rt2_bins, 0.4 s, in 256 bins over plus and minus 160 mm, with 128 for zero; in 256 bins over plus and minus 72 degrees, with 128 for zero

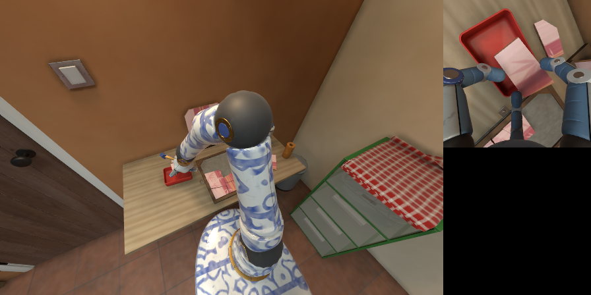R 487 179 876, 42 18 -89, 50 -86 7, 52, tips 0 -27 131, 39 24 147, -26 14 133. Base. Camera 15 126 1499, 64 -22 -74, -32 -95 0

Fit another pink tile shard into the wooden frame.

0 119 49 122 117 139 125 188 128 128 128 128 128 128 128 128 128 128 128 128
